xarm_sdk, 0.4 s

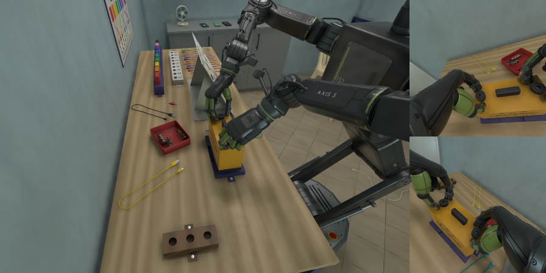R 509 -68 139, -12 29 -95, 95 33 -2, 30, tips 15 24 124, 24 68 125, 6 70 125, -10 43 57, -22 42 52. L 509 70 140, 8 -29 -95, -96 -28 0, 32, tips 14 -23 124, 23 -71 126, 6 -71 126, -10 -41 66, -22 -40 58. Base. Camera 671 503 566, -13 -73 -67, -98 18 0
right.set_servo_cartesian([509.0, -68.0, 139.4, -179.0, -18.4, 108.7])
right.set_gripper_position(267)
right.move_thumb(14.9, 24.0, 124.2)
right.move_index(23.7, 68.3, 124.9)
right.move_middle(6.1, 70.0, 124.6)
right.move_ring(-10.0, 42.7, 57.2)
right.move_little(-22.4, 42.1, 51.8)
left.set_servo_cartesian([509.2, 70.4, 140.2, 179.8, -17.6, -73.7])
left.set_gripper_position(287)
left.move_thumb(14.4, -23.2, 124.5)
left.move_index(23.3, -70.6, 125.8)
left.move_middle(6.2, -70.7, 125.7)
left.move_ring(-9.9, -40.5, 66.0)
left.move_little(-21.7, -40.0, 58.1)
base.move(0.0, 0.0, 0.0)

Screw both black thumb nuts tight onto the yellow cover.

right.set_servo_cartesian([511.3, -69.1, 139.6, -180.2, -18.4, 129.2])
right.set_gripper_position(271)
right.move_thumb(15.0, 23.8, 124.2)
right.move_index(23.6, 67.8, 124.9)
right.move_middle(6.2, 71.1, 124.9)
right.move_ring(-10.1, 42.1, 56.9)
right.move_little(-22.4, 41.1, 51.8)
left.set_servo_cartesian([509.5, 68.6, 138.7, 179.8, -17.1, -28.0])
left.set_gripper_position(293)
left.move_thumb(14.6, -23.1, 124.5)
left.move_middle(6.2, -70.7, 125.8)
left.move_ring(-10.0, -40.2, 65.9)
left.move_little(-21.3, -39.0, 59.4)
